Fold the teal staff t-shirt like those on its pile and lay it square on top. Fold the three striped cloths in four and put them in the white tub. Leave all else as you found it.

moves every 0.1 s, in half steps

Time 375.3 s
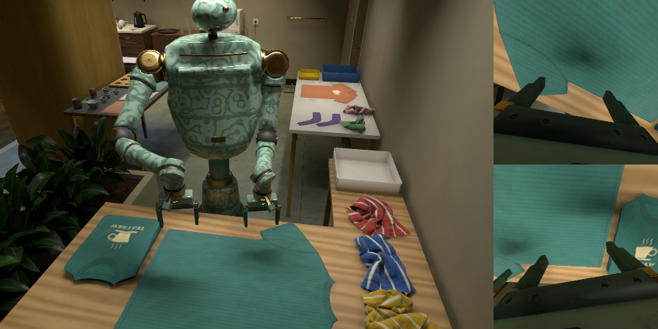C531 R440699478500600501401500489110e386639525 L514719501500600500401500489110e521664574

hold
Le511500499
Le526500498
Le534500496
R501498502
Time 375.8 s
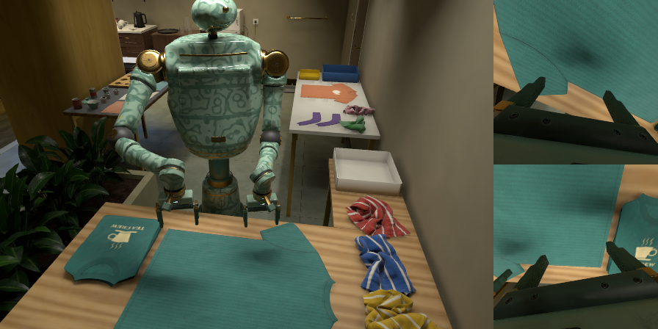C531 R440699478500600501401500489110e386639525 L514720501500600500401500489110e526664573

hold
hold
hold
B500504493
B502513478
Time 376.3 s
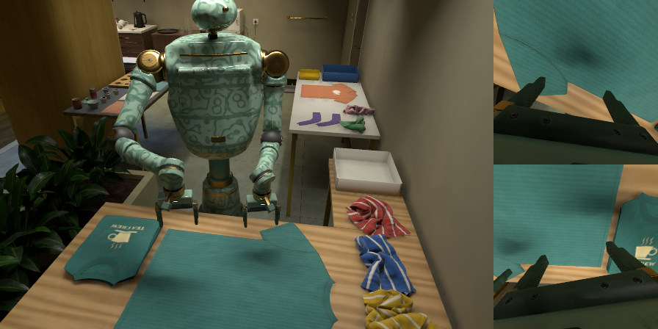C531 R439699478500600501400500490110e386639525 L513720500500600500400500490110e527664572

B504523461
B505531447
L504500500 B506535440
B506534442
B505530449
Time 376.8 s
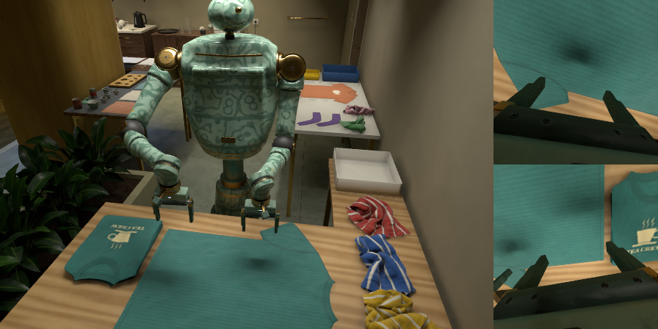C531 R435699484500600501401500510110e391639540 L511720491499600500401499510110e538664560

B503521463
B502511481
hold
hold
hold
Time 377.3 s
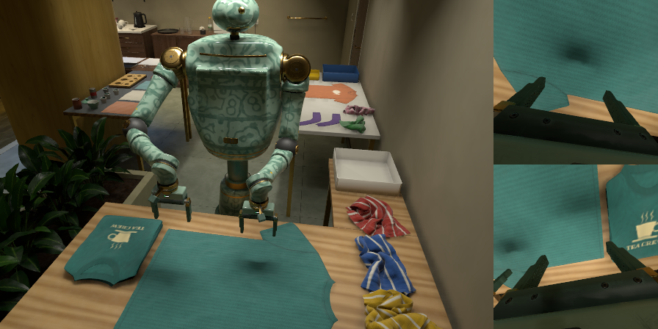C531 R433699486500600501401500515110e393639545 L510719489500600500401500515110e541664555

hold
hold
L500498500
R498498501e496504497 Le496508502
Re494512497 Le493520504
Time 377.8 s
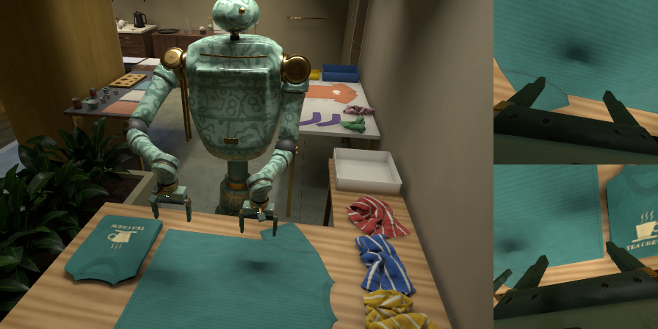C531 R433699486500600501401500515110e393639545 L510719489500600500401500515110e541664555

Re491518496 Le491528505
Re490520494 Le488532504
Re489520492 Le486532503
Re492516493 L500500500e488528502
R500500500 Le491518500
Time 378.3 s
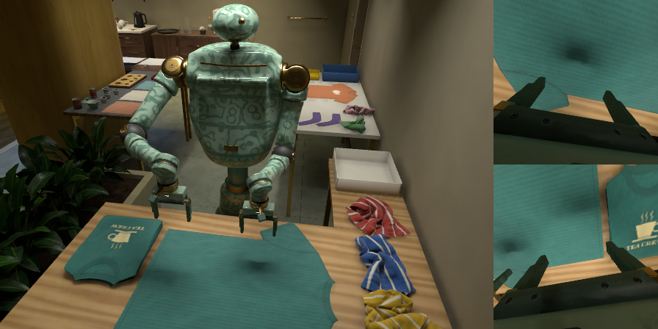C531 R433699486500600500401500515110e390644543 L510720489499600500401499515110e538672556

hold
R501500502
hold
hold
hold
R497500515500500500494 L513492516500516500494
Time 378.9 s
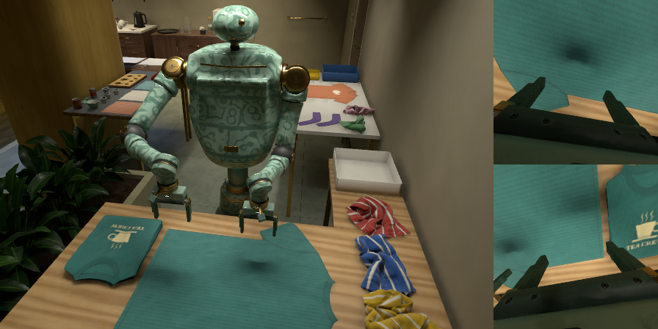C531 R433699486500600501401500515110e390644543 L510719489499600500401500516109e537673556

R493500529500500500487 L527484529500532500487
R492498536 L533482537500538500500
R492498536500500500494 L530482536500538500494
R491500534 L530484536502538499500
R491500534500500500494 L530484534502538499494
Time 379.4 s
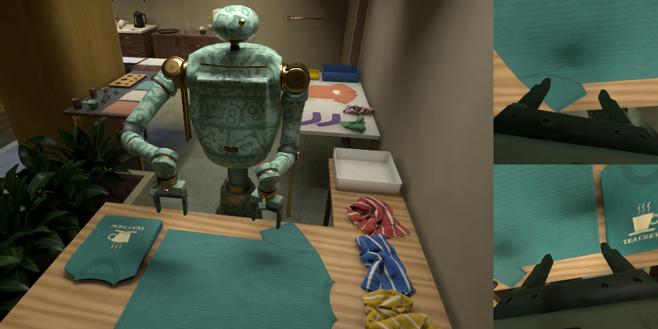C531 R431699495500600500401500515085e384645549 L518715499499600500413500550085e544675564

R491500534 L531482533500538500500
R491500534500500500493 L532482535500538500493
R492500536 L532482535502538499500
R491498534502502499494 L530482536502538499494e536500524
R491498534 L530484534500538500500e540498524
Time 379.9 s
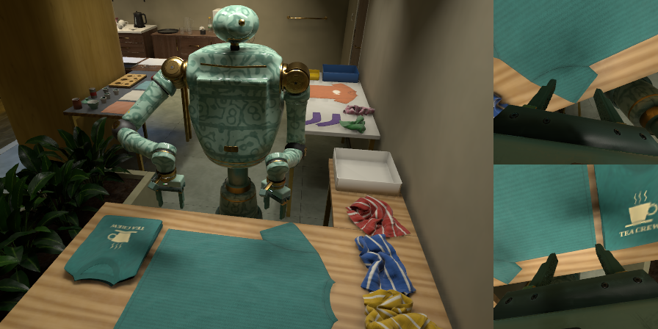C531 R428699504500600500401500516072e378644555 L527710508500600500436500577072e553676571

R491500534500500500493 L531484533500538500493e536496526
R491500534 L532482535502538499500e536496524
R491500534500500500494 L530482534502536499494e537494523
R491500534 L529484532500536500500e549490519
R493498533500500500494 L531484533500538500494e577482509
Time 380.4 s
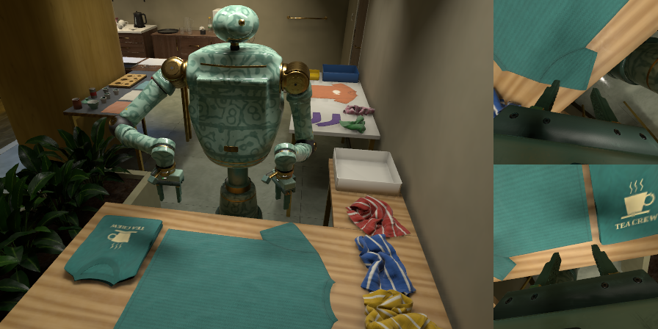C531 R426699514500600500401500516053e373643562 L535705517500600500467500595053e565674578

R491500534 L532482535502538499500e599470499
R493500533500500500493 L532482535502538499493e603462493
R493498533 L530484534500538500500e598456493
R489500535501500502494 L530484534500538500494e581456502
R491500534 L531482533502536499500e556464515
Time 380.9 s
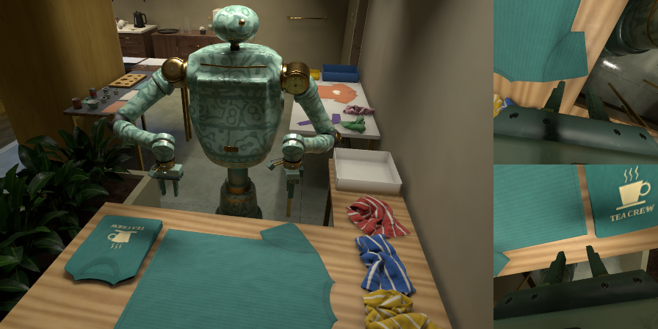C531 R424699523499600500401499516040e369642568 L544700526500600499503501600040e590664578

R492500532 L529482532503534501500e540470524
R495498521 L518490520501522502500e523482517
L506498506500508500500
R500500500 L500500500
hold
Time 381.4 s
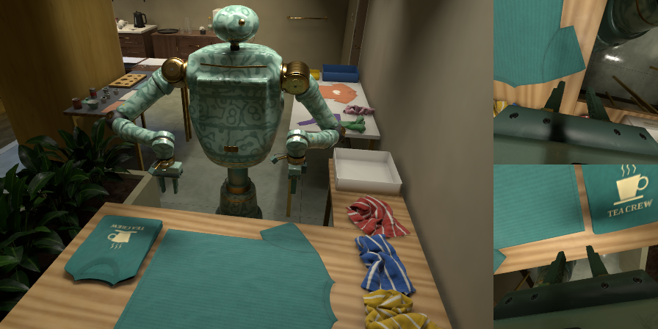C531 R423699526499600500401499516040e367641571 L547698530500600500516500599040e595660581

R500500500
R500506500e497504499 L501506502e524490481
R500518500e495510496 L500518500e548480458
R500532500e494520492 L502532499e555484450
R500542500e494530492 L502542499e545494453
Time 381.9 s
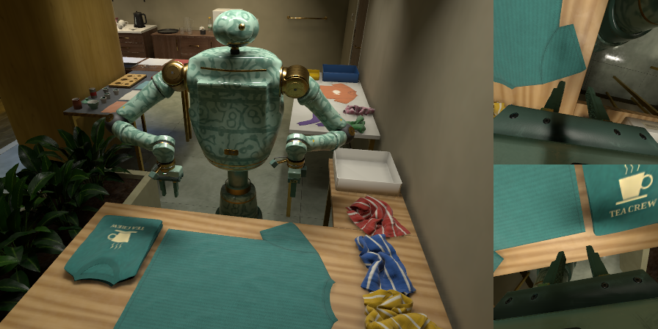C531 R423704526499600500401499516040e366643570 L547704530500600500516500599040e603657574

R500550500e494538494 L500550500e536504458
R500550500e497538495 L498550501e527510465
R500546500e495538496 L500546500e519516472
R500542500502500499500e495536496 L500540500e515520476
R500540500e495536496 L500540500e513522477
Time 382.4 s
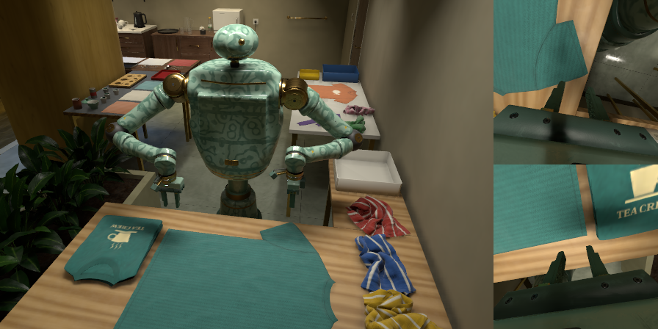C531 R423717526500600501401500516040e365653569 L547717530500600500516500599040e610661565

R500540500e495538496 L500540500e511522478
R501540502e495538496 L498540501e509524479
R501542502e495538496 L501540502e508526482
R500540500e494538494 L500540500e508526482
R500540500e494538494 L500540500e508526480
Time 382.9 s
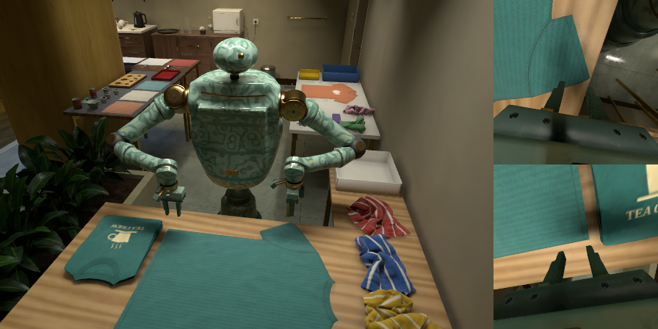C531 R423728526500600501401500516040e364664567 L547728530500600500516500599040e612667560

R500538500e495538496 L498540501e507522476
R500538500e495536496 L500540500e510512463
R500538500e494536494 L500542500503500501500e509516466
R500534500e494534492 L502536499e505526479
R500522500e492526493 L501526502e503528489
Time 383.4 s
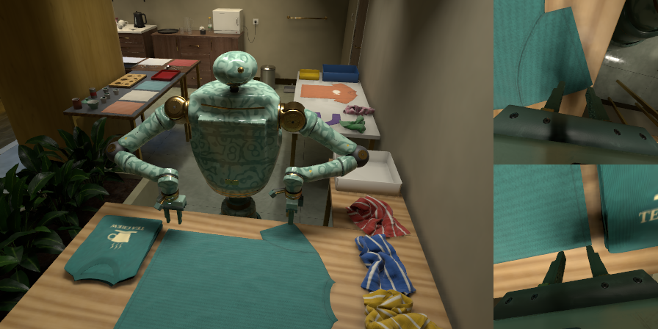C531 R423738526500600501401500516040e363674565 L547739530500600501516499599040e614673553

R500508500e493510495
hold
L500500500502500499500
R501500502500500500500
L500500500500500500500
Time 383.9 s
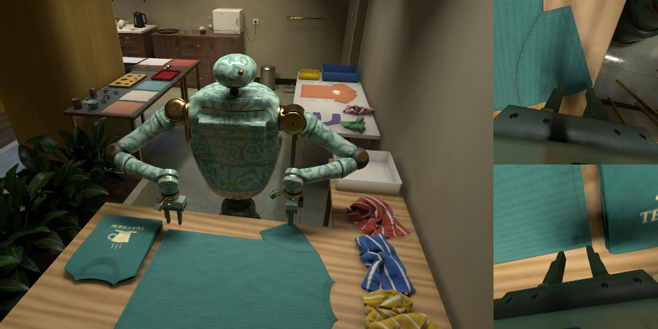C531 R423738526500600500401500516040e362675564 L547739530500600502516498599040e614675552

R498502501 L501502502
R499518503 L503516505
R497534504 L504532507498500501500
R497544504497500499500 L505540509497500499500
R498542505 L504540512497500499500
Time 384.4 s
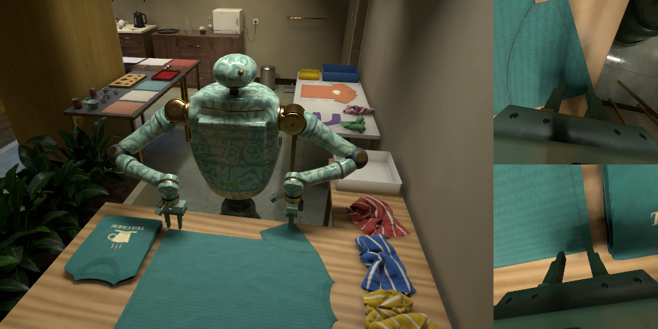C531 R422746527500600500401500516040e363677566 L548746531500600500516499599040e614676555

R500532504 L502530508
R500518500 L501518502
R500512500 L500512500
R500510500 L501510502
R500508500 L501508502
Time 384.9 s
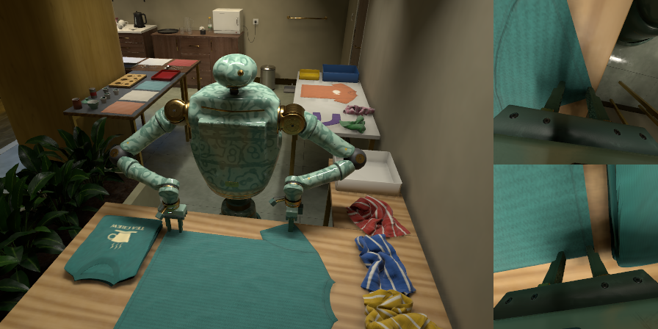C531 R422751527500600499401500516040e364680567 L548751532500600500516500599040e613678557

hold
hold
hold
R500502500 L500502500
R500504500 L500504500
R501504502 L500504500
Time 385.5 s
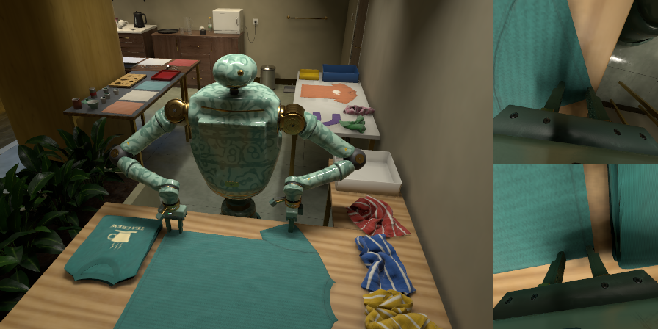C531 R422751527500600499401500516040e364680568 L548751532500600500516500599040e613678557

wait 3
R500504500 L500506500
R500506500 L500508500
hold
L500508500
hold
hold
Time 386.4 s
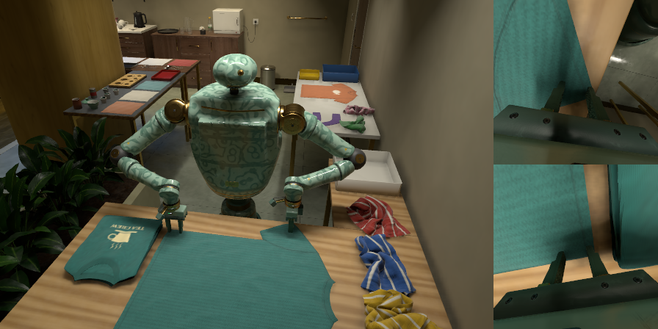C531 R422751527500600499401500516040e365680567 L548751532500600500516500599040e613678557

R503504501502500499493 L500506496498500501493
R507504501502500499490 L499504494498500501490
R511504499499500498490 L500504491500500500490
R511504499499500498490 L500506491500500500490
R511504499 L500504491500500500494
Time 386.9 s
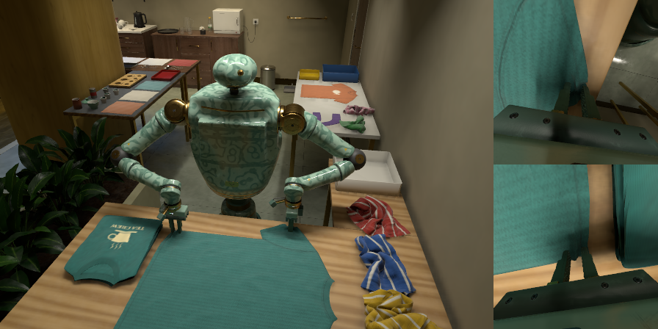C531 R424751527500600499401500516021e365681567 L547751530500600500516500599018e613679556

R511504499502500499490 L499504489499498498490
R513504500502500499490 L499504485499498498491
R515504499500500500494 L499504485500500500495
R513504500500500500494 L501504488
hold
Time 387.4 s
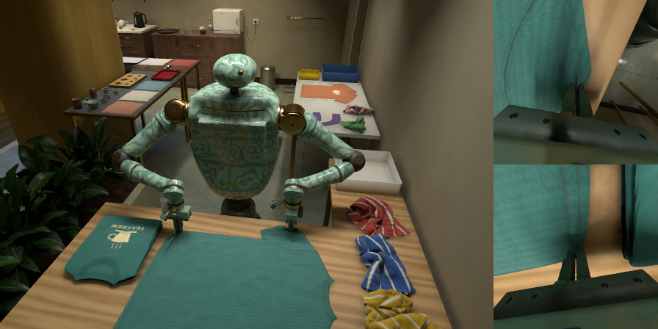C531 R427751526499600499401500516005e367683565 L547751528500600500516500599005e612680555

hold
hold
R501504502502500499490
hold
hold
R500490500504500498500 L502480495
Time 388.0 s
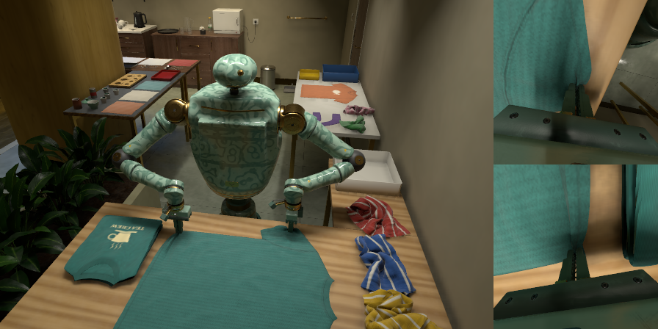C531 R427751527500600500401500516004e367683565 L547751528500600500516500599005e612680555

R499476498505500497500 L500456491
R499470494506500499500 L498444488
R499470494506500499500 L496444484
R500470491506498499500 L497446477
R498472488506498499500 L497448472
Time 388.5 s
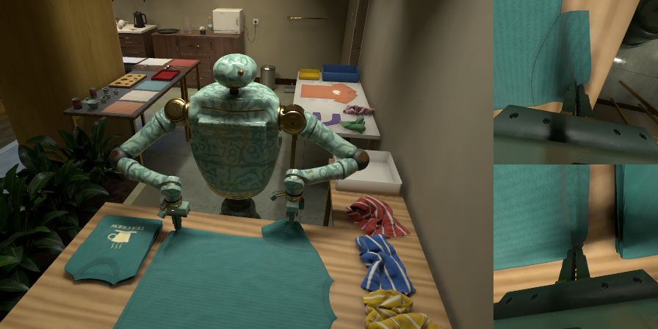C531 R427743525501600505401500516004e366679562 L546736523500600500516500599005e614675550

R499474485506500499500 L494450467
R497474481506500499500 L493452461
R496476480506500499500 L493456456
R496476480507500501500 L492458452
R495478478507500501500 L490460447
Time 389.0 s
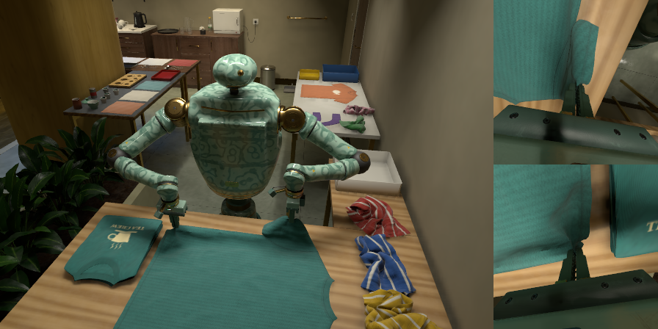C531 R426737519502599511401500516004e366676556 L544724511500600500516500599005e612673540

R496480475506500499500 L490464444
R495482473506500499500 L490470439
R495484473506500499500 L489474438e473508462
R496486471506500499500 L488478436
R495488469506500499500 L487482434
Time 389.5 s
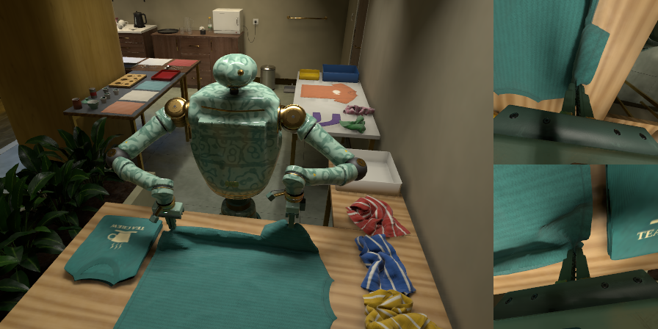C531 R424732512503598518401500516004e368673550 L541716494500600500516500599005e605674529

R495492469506500499500 L488486431
R493494470506500499500 L488490431
R496496471506500499500 L488496431
R496498471504500500500 L488500431e461516469
R496502471504500500500 L488506431
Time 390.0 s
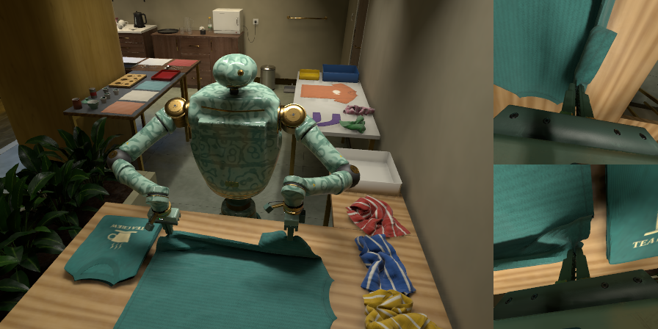C531 R423731503504597523401500516004e372672544 L538715475500600501516499599005e595675519

R494502472506500499500 L489508438
R495500482 L495506462
R498500496
hold
L499498503
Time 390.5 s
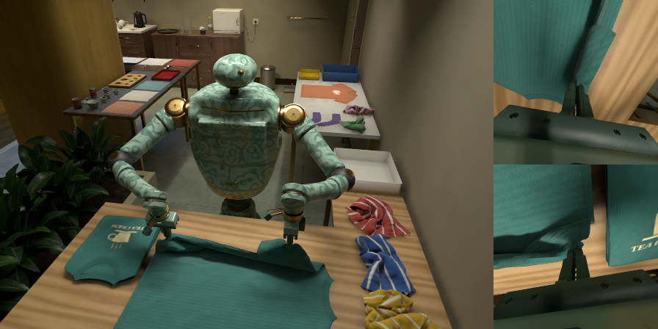C531 R422732500504597525401500516004e374672541 L537716468500600500516500599005e590677515

hold
L500500500
hold
hold
hold
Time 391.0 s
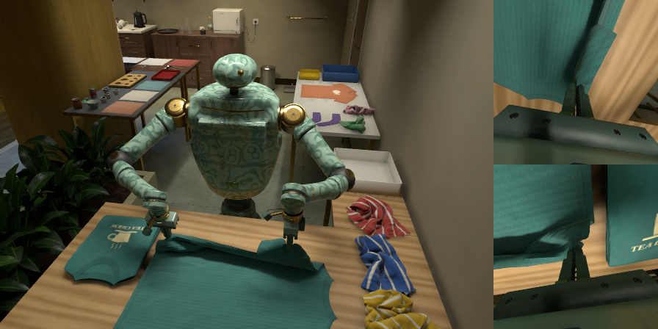C531 R422732500504597526401500516004e374672541 L537716468500600500516500599005e590677515

hold
hold
hold
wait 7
R498502488502500499500 L495508473
R497508477506500499500 L491518446
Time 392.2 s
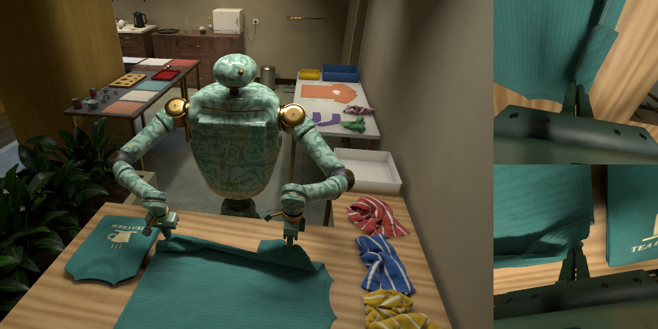C531 R422732499505596526401500516004e374672540 L537717466500600500516500599005e589678514

R496512471506500499500 L489524438
R497512472506500499500 L489528442
R497512477504500500500 L491530448e447522485
R496516480504500500500 L491534450e448520487
R494520480506500499500 L492540455
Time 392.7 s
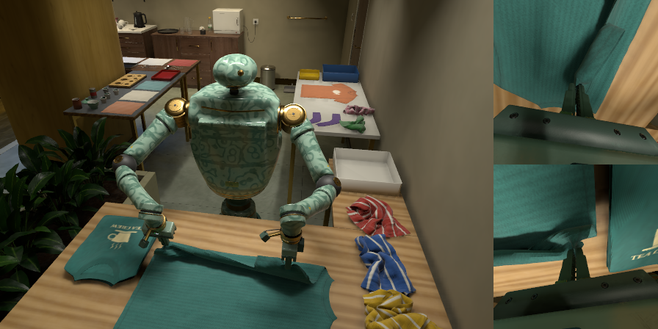C531 R421736492505595532401500517004e380673535 L534725451500600501516499599005e575682509

R497522481506498499500 L493544456
R499522485504498500500 L494546463
R498522488504500500500 L495546469
R497524490506500499500 L497548477
R498526492506500499500 L497552481
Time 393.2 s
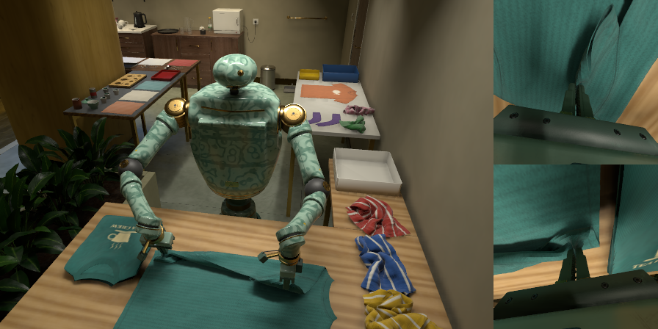C531 R420742488506592538401500516004e387676531 L533738441500600501516499599005e564683506

R499526494504500500500 L498554488
R501524497504500500500 L498550492
R500516500 L498532496
hold
L501500502
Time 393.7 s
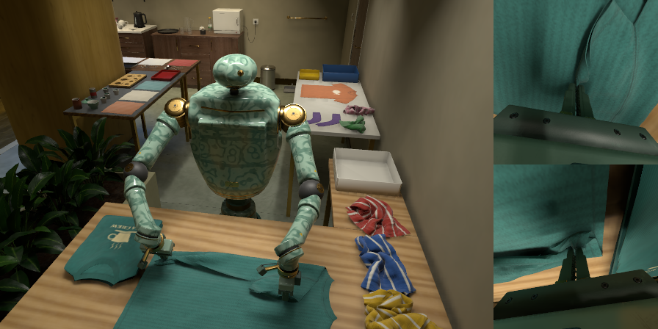C531 R420747487507591541401500516004e392678529 L532748439500600500516500599005e560684506

hold
hold
hold
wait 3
R502484512508500498500
R504468525516500496500
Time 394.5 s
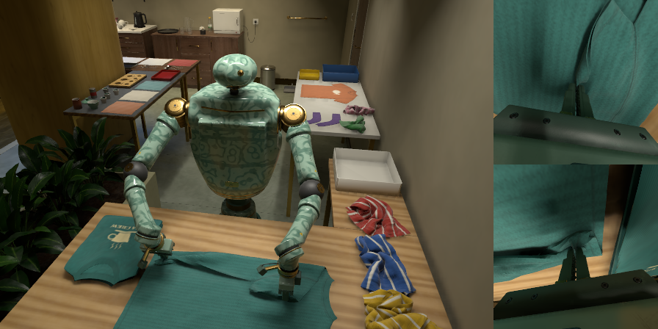C531 R420746488507590543401500516004e391677529 L532748439500600500516500599005e560684506

R504462529519500497500
R505464531520500499500
R505470531521500498500
R505476531520500496500
R505480531520500496500
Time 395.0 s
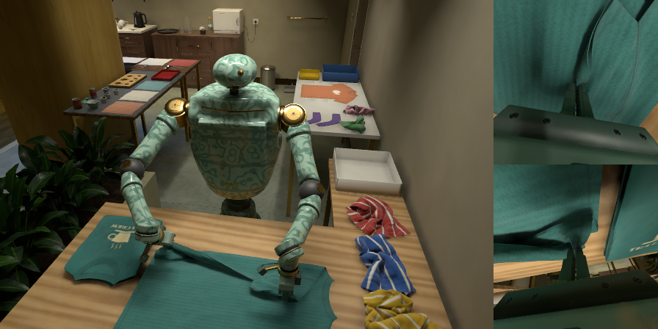C531 R422737496510581558401500516004e389673528 L532748439500600500516500599005e560684506

R504482529520500496500
R503488519512500498500
R501496506504500500500
R499500503
hold
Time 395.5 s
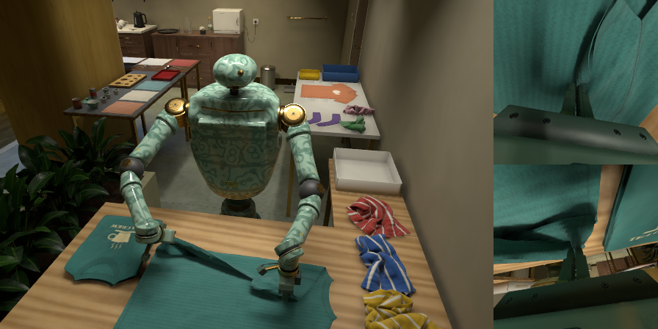C531 R422735500511575565401500517004e389672527 L532748439500600500516500599005e560684506

hold
hold
R495506473
R490516444
R489526442
R492530459498498501511 L501500497500500500512
